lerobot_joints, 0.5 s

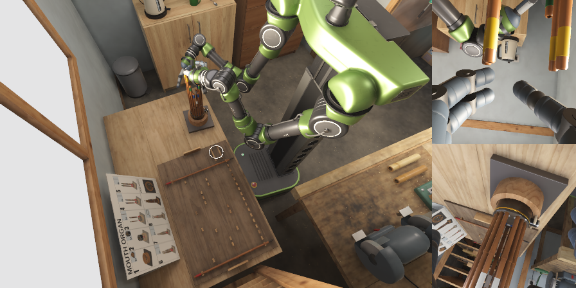R joints 49 10 108 74 -98 153, 465 -378 935, 18 66 -73, -90 -18 -38, 126, tips 0 -75 146, 12 74 147, -12 74 147. L joints -42 28 126 3 -83 -108, 448 -245 1189, 2 -90 -43, 100 3 -1, 18, tips 0 18 145, 12 -18 147, -12 -17 147. Torso joints 567. Base. Camera 559 502 1911, -12 -43 -90, -96 28 0
{"right_j1.pos": 48.5, "right_j2.pos": 9.9, "right_j3.pos": 108.2, "right_j4.pos": 73.5, "right_j5.pos": -98.0, "right_j6.pos": 153.1, "right_grip.pos": 100, "right_thumb_x.pos": 0.0, "right_thumb_y.pos": -75.4, "right_thumb_z.pos": 145.8, "right_index_x.pos": 11.5, "right_index_y.pos": 73.8, "right_index_z.pos": 147.0, "right_middle_x.pos": -11.5, "right_middle_y.pos": 73.9, "right_middle_z.pos": 147.0, "left_j1.pos": -42.4, "left_j2.pos": 27.6, "left_j3.pos": 126.5, "left_j4.pos": 3.0, "left_j5.pos": -83.2, "left_j6.pos": -108.0, "left_grip.pos": 14, "left_thumb_x.pos": 0.0, "left_thumb_y.pos": 17.8, "left_thumb_z.pos": 145.3, "left_index_x.pos": 11.5, "left_index_y.pos": -17.7, "left_index_z.pos": 147.3, "left_middle_x.pos": -11.5, "left_middle_y.pos": -16.7, "left_middle_z.pos": 146.5, "t1.pos": 566.5, "forward.pos": 0.0, "left.pos": 0.0, "turn_left.pos": 0.0}

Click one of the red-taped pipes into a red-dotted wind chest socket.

{"right_j1.pos": 48.6, "right_j2.pos": 9.8, "right_j3.pos": 108.4, "right_j4.pos": 73.6, "right_j5.pos": -98.0, "right_j6.pos": 153.1, "right_grip.pos": 100, "right_thumb_x.pos": 0.0, "right_thumb_y.pos": -74.5, "right_thumb_z.pos": 145.7, "right_index_x.pos": 11.5, "right_index_y.pos": 73.7, "right_index_z.pos": 147.1, "right_middle_x.pos": -11.5, "right_middle_y.pos": 73.8, "right_middle_z.pos": 147.0, "left_j1.pos": -42.6, "left_j2.pos": 28.1, "left_j3.pos": 126.8, "left_j4.pos": 2.8, "left_j5.pos": -83.7, "left_j6.pos": -108.0, "left_grip.pos": 14, "left_thumb_x.pos": 0.0, "left_thumb_y.pos": 17.9, "left_thumb_z.pos": 145.3, "left_index_x.pos": 11.5, "left_index_y.pos": -16.9, "left_index_z.pos": 146.7, "left_middle_x.pos": -11.5, "left_middle_y.pos": -16.8, "left_middle_z.pos": 146.5, "t1.pos": 567.0, "forward.pos": 0.0, "left.pos": 0.0, "turn_left.pos": 0.0}
